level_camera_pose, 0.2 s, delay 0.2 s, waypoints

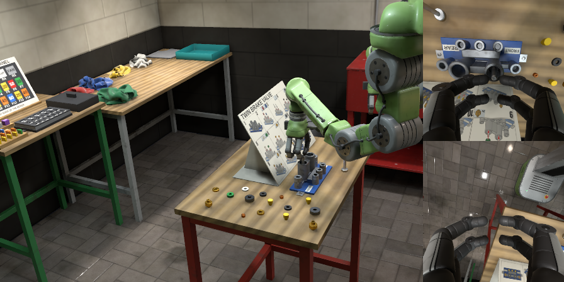R 618 755 1830, 0 100 0, -23 0 -97, 16, tips 19 -16 131, 18 16 131, -18 16 131, -18 -17 131. L 249 779 1529, 0 100 0, -48 0 -88, 16, tips 18 17 131, 18 -15 131, -18 -14 130, -18 14 130. Base. Camera 882, -4 41 91, 100 9 0
R654689708500600500477500403016t500500500i500500500m500500500r500500500 L562695632500600500452500412016t500500500i500500500m500500500r500500500 B500500500

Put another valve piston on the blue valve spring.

R654689707500600500477500403016m500501500 L566692634500600500452500412015t500499499m500499500r500501500
